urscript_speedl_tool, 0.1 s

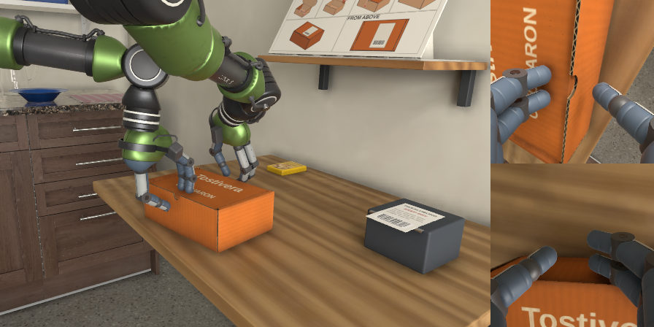R -18 253 850, 8 94 34, 76 17 -63, 26, tips 0 -22 145, 12 21 146, -12 21 147. L -125 257 720, 34 87 36, -59 49 -64, 35, tips 0 26 146, 12 -26 147, -12 -26 147. Base. Camera 1135, 1 26 97, 100 -3 0

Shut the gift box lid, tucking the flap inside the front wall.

speedl(in_tool([0.008, 0.003, -0.011, -0.02, 0.04, -0.06]), a=5) # right
rq_move(204) # right
set_thumb([0.000, 0.000, 0.000]) # right
set_index([0.000, 0.000, 0.000]) # right
set_middle([0.000, 0.000, 0.000]) # right
speedl(in_tool([-0.004, -0.003, -0.010, 0.00, 0.00, 0.00]), a=5) # left
rq_move(193) # left
set_thumb([0.000, -0.026, 0.000]) # left
set_index([0.000, 0.026, 0.003]) # left
set_middle([0.000, 0.018, 0.001]) # left
set_base([0.000, 0.000, 0.00])
